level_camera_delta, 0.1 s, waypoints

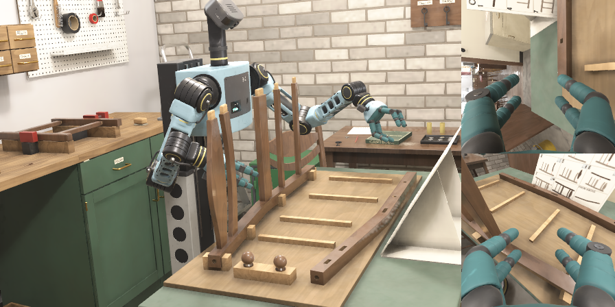R 20 442 1650, 87 48 12, 17 -6 -98, 54, tips 19 -35 131, 19 35 131, -19 35 131, -19 -34 131. L 528 416 2024, 48 58 -66, -55 78 29, 53, tips 19 35 131, 19 -35 131, -19 -34 131, -19 35 131. Base. Camera 599, -2 22 98, 100 7 0

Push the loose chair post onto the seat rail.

R504500501499499501499t500500500i500500500m500500500r500499500 L500500497503504498500t500500500i500500499m500500500r500500499 B500500500
